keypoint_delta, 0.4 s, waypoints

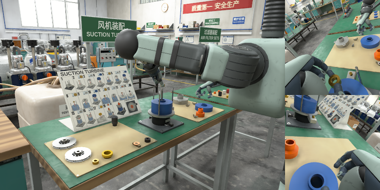R 386 349 1245, -5 90 -42, -99 0 11, 28, tips 13 12 90, 13 67 91, 5 37 62, -8 34 55. L 104 223 1007, 42 91 0, 0 0 -100, 9, tips 16 -24 91, 15 -52 92, 5 -37 52, -9 -36 46. Base. Camera 416, 0 26 97, 100 -1 0

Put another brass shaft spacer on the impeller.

R498498498504500499496500501t500500500i500500500m500500500r500500500 L498500497500500511500500493t501488495i502511494m500500501r500500500 B500499500
